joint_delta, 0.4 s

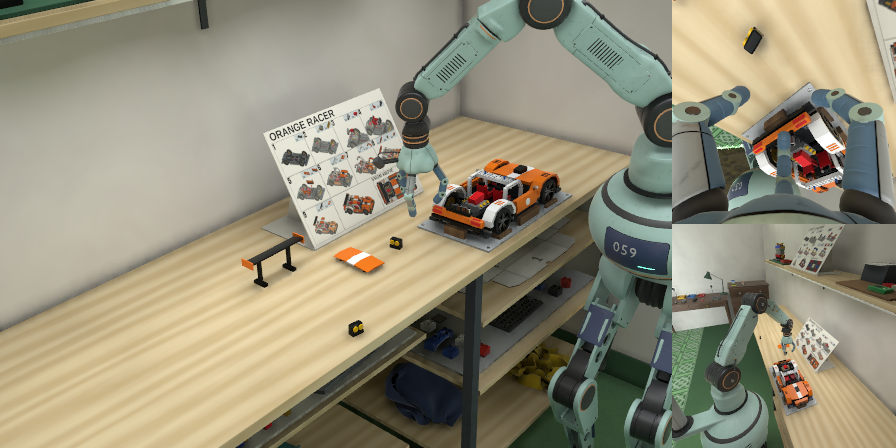R joints 56 37 95 4 46 104, 257 -443 101, -10 0 -100, -95 -30 9, 72, tips 0 -51 146, 37 22 146, -33 19 147. Torso joints 261. Base. Camera 1649 602 928, -65 -61 -45, -67 74 -5

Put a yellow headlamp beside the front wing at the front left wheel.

R473536439526503553479t500515500i490494499m507496499 B500500500
